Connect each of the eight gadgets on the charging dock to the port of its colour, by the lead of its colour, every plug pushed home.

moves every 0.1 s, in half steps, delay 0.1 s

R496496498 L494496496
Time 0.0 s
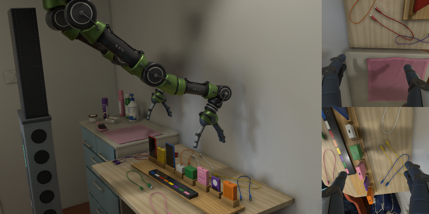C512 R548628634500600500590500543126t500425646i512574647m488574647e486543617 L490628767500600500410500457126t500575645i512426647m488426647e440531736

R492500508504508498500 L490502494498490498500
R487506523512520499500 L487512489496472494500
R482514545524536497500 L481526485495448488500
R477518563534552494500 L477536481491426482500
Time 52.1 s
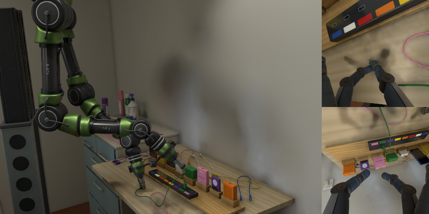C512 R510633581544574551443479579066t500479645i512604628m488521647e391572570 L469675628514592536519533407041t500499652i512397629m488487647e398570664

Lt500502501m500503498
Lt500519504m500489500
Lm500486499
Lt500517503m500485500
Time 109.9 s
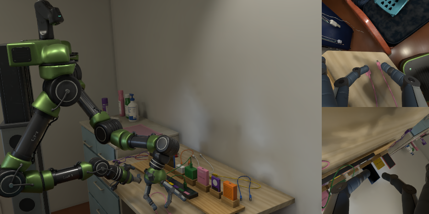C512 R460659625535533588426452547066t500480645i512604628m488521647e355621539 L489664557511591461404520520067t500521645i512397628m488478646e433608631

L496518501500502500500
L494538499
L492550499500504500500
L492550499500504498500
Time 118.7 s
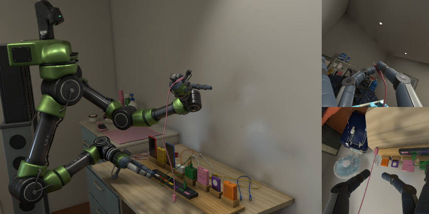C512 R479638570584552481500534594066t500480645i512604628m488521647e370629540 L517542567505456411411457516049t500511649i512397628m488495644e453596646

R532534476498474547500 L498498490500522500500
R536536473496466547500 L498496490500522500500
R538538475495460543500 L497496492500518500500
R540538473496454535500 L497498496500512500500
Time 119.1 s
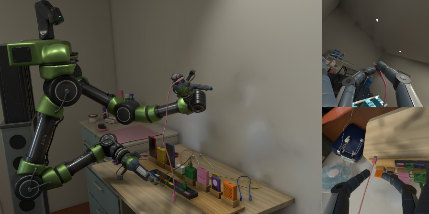C512 R485645566568573492476533591066t500480645i512604628m488521647e366632555 L517542565494455411414457527049t500511649i512397628m488495644e457587644

R540536471497450527500
R531530468498456514500
R518518477499470504500
R506508487
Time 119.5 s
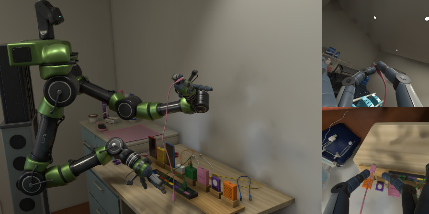C512 R491651562556582507449528582066t500480645i512604628m488521647e367634567 L517542565491455411415457530049t500511649i512397628m488495644e458584643

hold
hold
hold
hold
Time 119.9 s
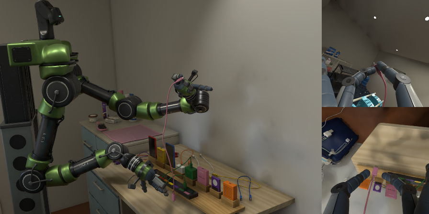C512 R492652560556582510445528578066t500480645i512604628m488521647e367633570 L517542565491455411415457530049t500511649i512397628m488495644e458584643

R513508504502496502500
R528516507505494503500
R538522510505492503500
R539522512505492503500
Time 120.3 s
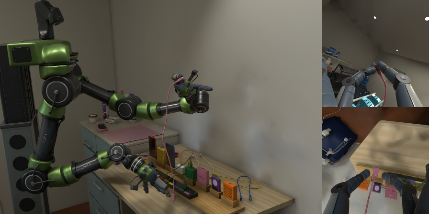C512 R495654561555583513443526577066t500480645i512604628m488521647e369634570 L517542565491455411415457530049t500511649i512397628m488495644e458584643

R535520512
R530516511502496502500
R518508509
R509502507
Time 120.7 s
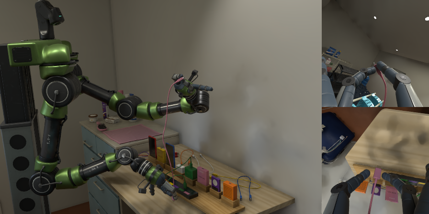C512 R501658563553583516439524576066t500480645i512604628m488521647e377637570 L517542565491455411415457530049t500511649i512397628m488495644e458584643

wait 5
R498498500
R498498498
hold
hold
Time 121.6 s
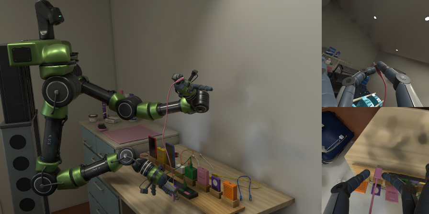C512 R502658563553583516439524576066t500480645i512604628m488521647e378637570 L517542565491455411415457530049t500511649i512397628m488495644e458584643

hold
Rt500506500m500492500
Rm500477491
Rm500477490
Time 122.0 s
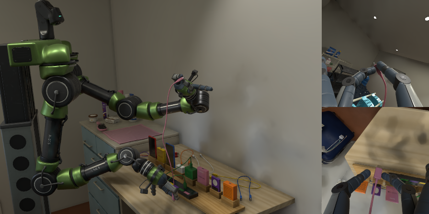C512 R502658563553583516439524576058t500484645i512604628m488513645e378637570 L517542565491455411415457530049t500511649i512397628m488495644e458584643

Rt500503500m500479489
Rt500507499m500479487
Rt500512498m500480487
Rt500518495m500480487
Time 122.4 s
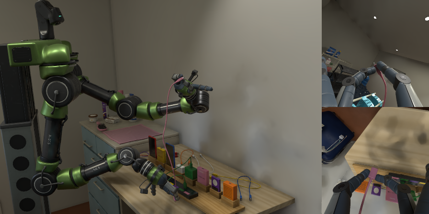C512 R502658563553583516439524576058t500479648i512604628m488505641e378637570 L517542565491455411415457530049t500511649i512397628m488495644e458584643

Rt500524492m500480487
Rt500528488
Rt500531484
hold
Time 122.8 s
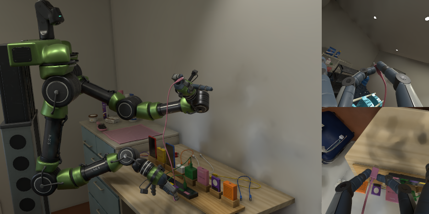C512 R502658563553583516439524576054t500485646i512604628m488509642e378637570 L517542565491455411415457530049t500511649i512397628m488495644e458584643

hold
hold
R499486504496502501500t500497501 L483518509499498494500
R497472509490502500500t500496501 L473542517498496490500
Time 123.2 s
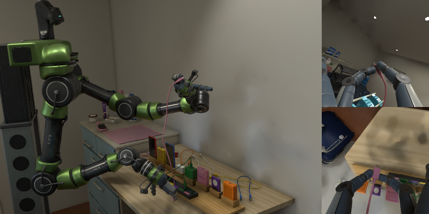C512 R502658563553583516440524576054t500486646i512604628m488510642e378637570 L516542565491455411415457530049t500511649i512397628m488495644e458585643

R495462519482498501500t500496500 L462570539499486484500
R492460524474494502500t500507498 L460586562500476478500
R490466526470490503500t500518494 L461598582502466477500
R488472522470488501500t500529490m500484488 L463604592502462477500
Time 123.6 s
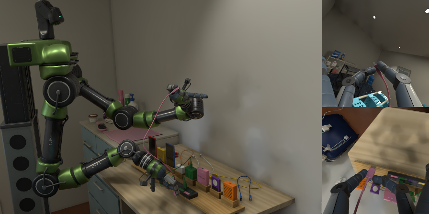C512 R501652565552585507438532572060t500474648i512604628m488500638e379637568 L512554571495456410409466522049t500511649i512397628m488495644e452597647

R487478519472488501500 L460608598503460481500
R488482512471488499500t500513497 L456610599505462485500
R489484508473488499500t500516495 L448608598506462487500
R489482504475490498500t500521492 L442606597506462489500
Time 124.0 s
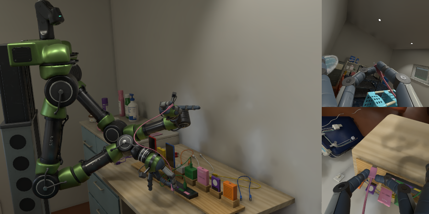C512 R499649568552585495433544559057t500479648i512604628m488504640e379637564 L505575590515459410403476495049t500511649i512397628m488495644e432623663

R488482500477492498500t500527489 L433604595507462491500
R489480498477492496500t500531485 L425602594509464492500
R491480495479494496500t500532484 L416600590509464494500
R493480495481494495500 L409596583510466496500
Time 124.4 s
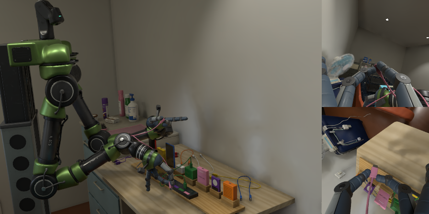C512 R498645568554583486431553549054t500484646i512604628m488508641e377637562 L493593606533462414406481472049t500511649i512397628m488495644e408636673

R495480495485496495500 L402594576512466500500
R499482494488498492500 L396592569513466502500
R504484497492500491500 L391592562515466505500
R511488502498500490500 L391596551518468509500
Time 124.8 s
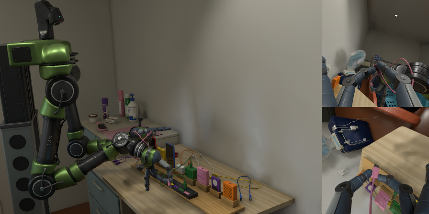C512 R498642567557580480432559544054t500486646i512604628m488509641e376636561 L476610619551469420414484452049t500511649i512397628m488495644e378641677

R521498517507500491500 L401606538523470514500
R536510532517502491500 L415620525527472518500
R550528554527500493500 L445636512530474521500
R563542572536498496500 L477646498532480521500
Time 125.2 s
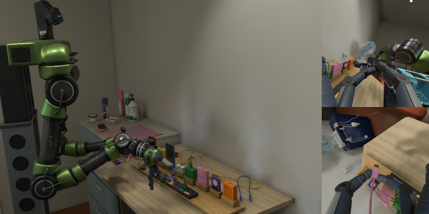C512 R503643571561578486436559549054t500486646i512604628m488509641e380637562 L462630624567486427426484435049t500511649i512397628m488495644e352637677

R569556592543496501500 L514650485534486518500
R568564602546494506500 L541644477535492516500
R561566605542492509500 L560626473532494511500
R550562599536492510500 L566602472530496507500
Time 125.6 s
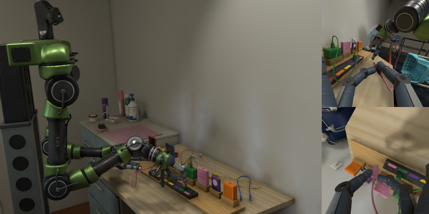C512 R515654588559580508433544560054t500486645i512604628m488509641e392640565 L467656621572506431432491428049t500511649i512397628m488495644e354637679

R534552577528494509500 L557572476523498504500
R519540553519496507500 L541544481
R509524527 L520522488508500501500
R502510512
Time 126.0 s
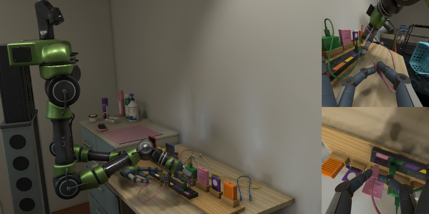C512 R520662600556581520430533563053t500486645i512604628m488509641e398640567 L476666618573514433432497426049t500511649i512397628m488495644e363639679

hold
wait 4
R498498498 L500500500
L500500498
hold
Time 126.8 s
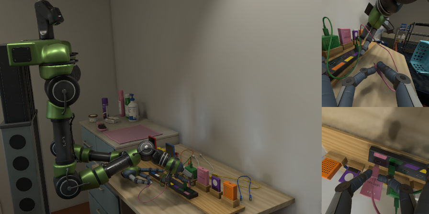C512 R520662600555581520430533563053t500486645i512604628m488509641e398640567 L476666618573515433432498426049t500511649i512397628m488495644e364639679

hold
hold
R502504500507494495500
R504512499513490492500
R502518498513492492500
